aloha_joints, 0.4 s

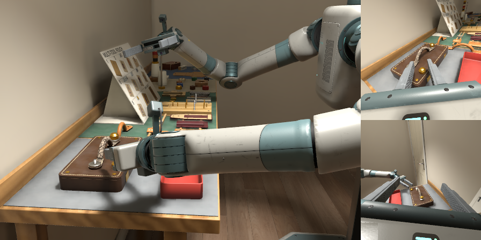R joints 56 29 -35 94 -74 51 -24, 711 -15 283, 24 97 -7, 93 -25 -26, 128. L joints 51 73 -63 88 -25 37 95, 686 407 85, 60 -74 -31, -77 -64 0, 40. Torso joints 611. Base. Camera 456 1162 398, 11 -95 -29, -99 -11 0
[0.892, 1.273, -1.106, 1.535, -0.442, 0.637, 1.662, 0.32, 0.975, 0.500, -0.603, 1.635, -1.293, 0.894, -0.425, 1.00, 0.611, 0.000, 0.000, 0.000]

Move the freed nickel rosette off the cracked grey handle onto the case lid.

[1.246, 1.210, -1.309, 1.529, -1.043, 0.823, 1.915, 0.29, 0.975, 0.500, -0.602, 1.634, -1.293, 0.895, -0.426, 1.00, 0.611, 0.000, 0.000, 0.000]
